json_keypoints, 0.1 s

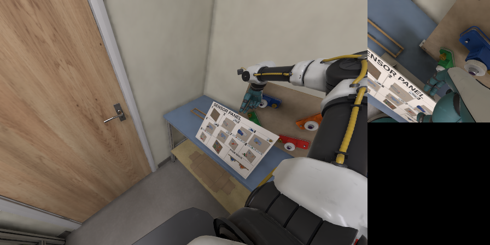R 383 -613 1129, -11 49 -86, 22 -84 -50, 42, tips 15 18 124, 24 75 126, 6 75 125, -10 40 66, -22 39 60. Base. Head -30 42. Camera 64 -49 1544, 64 -37 -67, -50 -87 0
{"arm": {"points": [396.3, -672.4, 1233.0, 376.7, -587.2, 1145.2, 390.2, -639.3, 1113.7], "thumb": [14.9, 17.8, 123.9], "index": [24.0, 75.1, 125.6], "middle": [6.0, 75.1, 125.3], "ring": [-9.9, 40.2, 65.9], "little": [-21.6, 38.7, 59.9]}, "base": [0.0, 0.0, 0.000], "head": [-0.521, 0.732]}

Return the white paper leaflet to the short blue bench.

{"arm": {"points": [397.0, -668.2, 1244.0, 375.7, -576.3, 1160.2, 392.6, -641.6, 1120.7], "thumb": [14.9, 5.8, 124.9], "index": [24.0, 87.1, 125.6], "middle": [6.0, 87.1, 125.3], "ring": [-9.9, 40.3, 65.5], "little": [-21.4, 38.7, 59.9]}, "base": [0.0, -0.1, 0.000]}
